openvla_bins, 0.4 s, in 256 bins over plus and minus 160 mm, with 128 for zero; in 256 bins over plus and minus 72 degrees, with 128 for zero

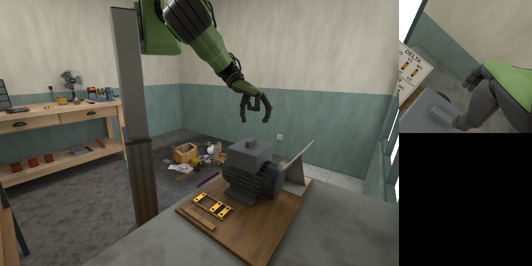R 191 -50 639, 5 99 11, 74 3 -67, 63, tips 14 8 125, 23 85 125, 7 85 125, -10 40 65. Base. Camera 469, -1 -95 -32

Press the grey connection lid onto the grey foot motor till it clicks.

128 126 128 128 128 128 166 128 128 128 128 128 128 128 128 128 128 128 128 128 128 128
